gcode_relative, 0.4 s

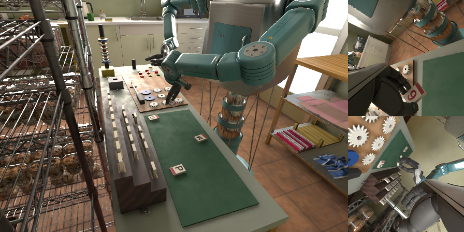R 356 -273 206, 100 2 -8, -3 100 -8, 35, tips 15 21 125, 21 71 125, 4 72 126. L 376 -66 89, 24 -23 -94, 84 54 8, 29, tips 15 -23 124, 21 -67 125, 4 -66 125. Base. Camera 814 591 501, -49 -69 -53, -83 56 3

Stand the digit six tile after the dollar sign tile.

T1 G91 G1 X0.0 Y0.0 Z0.0 A0.0 B0.0 C0.0 S35.4
T2 G91 G1 X39.2 Y-1.7 Z15.5 A-9.7 B-10.0 C7.4 S14.1
